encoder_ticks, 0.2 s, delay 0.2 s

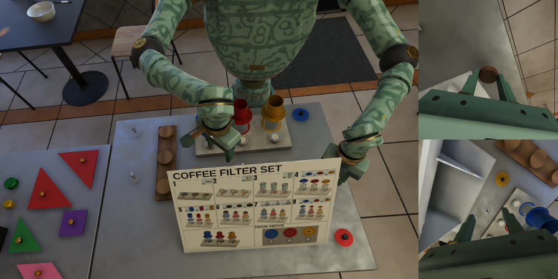R joints 89 20 -75 70 124 -125 -46, 565 -124 201, 0 0 -100, -66 -75 0, 60. L joints 69 32 -68 73 97 -100 35, 578 218 54, 10 -6 -99, 54 84 0, 40. Torso joints 370. Base. Camera 912 -77 838, -51 -11 -85, -6 99 -9
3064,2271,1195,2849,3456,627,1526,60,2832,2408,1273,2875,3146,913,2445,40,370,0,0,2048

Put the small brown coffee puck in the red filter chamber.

3064,2271,1195,2850,3456,627,1526,60,2854,2543,1244,3201,3246,823,2682,35,370,0,0,2048
